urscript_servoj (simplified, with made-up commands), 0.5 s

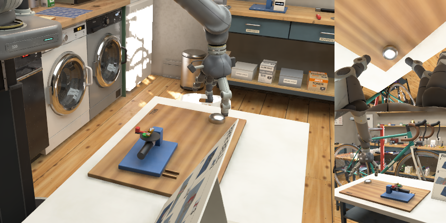R joints -25 61 19 70 -38 55 -111, 636 412 942, 7 5 -100, -81 58 -3, 95, tips 0 -66 176, 30 125 157, 0 52 178, -30 124 158. Torso joints 890. Camera 1243 -713 1478, -53 74 -42, 80 60 4
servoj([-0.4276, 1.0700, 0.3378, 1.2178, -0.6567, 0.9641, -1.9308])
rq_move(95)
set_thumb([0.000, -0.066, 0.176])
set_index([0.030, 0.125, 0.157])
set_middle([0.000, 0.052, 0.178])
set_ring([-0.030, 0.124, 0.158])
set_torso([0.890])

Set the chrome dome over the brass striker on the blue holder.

servoj([-0.4652, 1.2148, 0.3194, 1.0209, -0.6770, 1.1230, -2.0201])
rq_move(136)
set_thumb([0.000, -0.049, 0.176])
set_index([0.030, 0.124, 0.157])
set_middle([0.000, 0.045, 0.178])
set_ring([-0.030, 0.125, 0.157])
